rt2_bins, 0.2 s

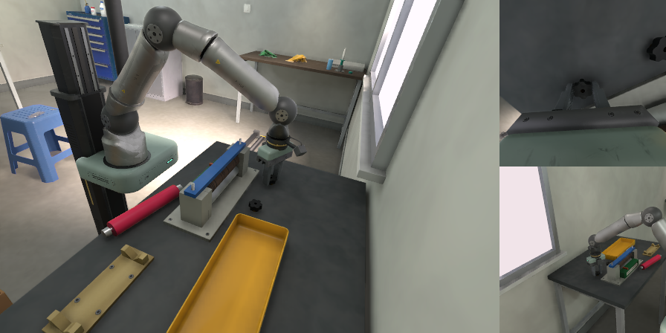R 595 34 819, 0 0 -100, -42 -91 0, 35. Camera 738 -616 1270, -27 80 -53, 92 37 10

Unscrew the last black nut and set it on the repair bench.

0 128 128 127 128 128 128 197
